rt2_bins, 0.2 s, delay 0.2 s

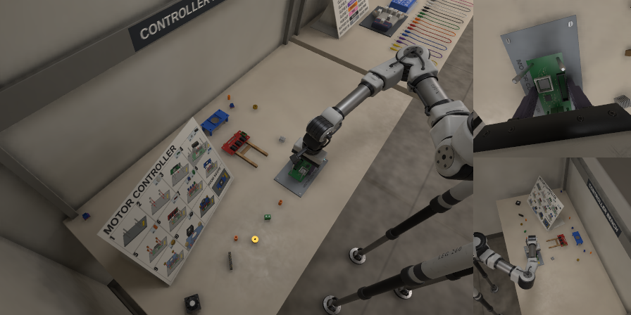R 591 47 25, 1 0 -100, 100 -1 1, 57. Base. Camera 459 652 900, 33 -45 -83, -78 -62 2

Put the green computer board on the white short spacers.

0 128 128 128 128 128 128 88 128 128 128
